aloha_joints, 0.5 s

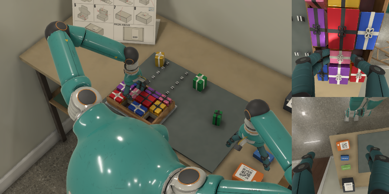R joints 91 88 -60 133 113 -93 -22, 301 -251 279, 0 0 -100, 0 100 0, 126, tips 0 -75 146, 12 74 147, -12 74 147. L joints 88 90 -105 121 -93 58 -127, 352 361 71, 2 1 -100, -100 -9 -2, 48, tips 0 33 145, 12 -33 146, -12 -33 146. Torso joints 487. Base. Camera -485 -653 1620, 42 48 -77, 70 -72 -6
[1.539, 1.571, -1.829, 2.106, -1.627, 1.019, -2.218, 0.38, 0.000, 0.033, 0.145, 0.012, -0.033, 0.146, -0.012, -0.033, 0.146, 1.582, 1.542, -1.050, 2.326, 1.971, -1.623, -0.390, 1.00, 0.000, -0.075, 0.146, 0.012, 0.074, 0.147, -0.012, 0.074, 0.147, 0.487, 0.000, 0.000, 0.000]

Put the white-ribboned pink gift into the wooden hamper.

[1.613, 1.591, -1.840, 2.127, -1.580, 1.063, -2.214, 0.47, 0.000, 0.039, 0.145, 0.012, -0.038, 0.146, -0.012, -0.038, 0.147, 1.582, 1.543, -1.049, 2.326, 1.971, -1.623, -0.391, 1.00, 0.000, -0.075, 0.146, 0.012, 0.074, 0.147, -0.012, 0.074, 0.147, 0.487, 0.000, 0.000, 0.000]
